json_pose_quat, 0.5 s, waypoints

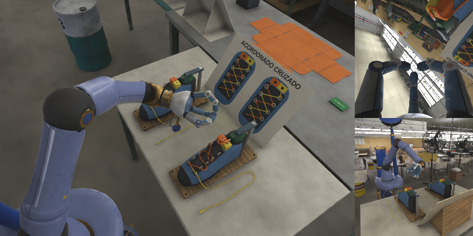R 618 59 275, 64 -77 -4, 77 64 -1, 15, tips 0 -16 133, 14 8 132, -13 8 132. Base. Camera 279 -277 856, 31 53 -79, 86 -50 0
{"arm": {"position": [0.618, 0.059, 0.275], "rotation": [0.626, 0.302, 0.653, -0.301], "gripper": 0.015, "thumb": [0.000, -0.016, 0.133], "index": [0.014, 0.008, 0.132], "middle": [-0.013, 0.008, 0.132]}, "base": [0.000, 0.000, 0.000]}

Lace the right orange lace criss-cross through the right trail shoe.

{"arm": {"position": [0.608, 0.059, 0.287], "rotation": [0.622, 0.387, 0.629, -0.261], "gripper": 0.018, "middle": [-0.015, 0.009, 0.132]}}
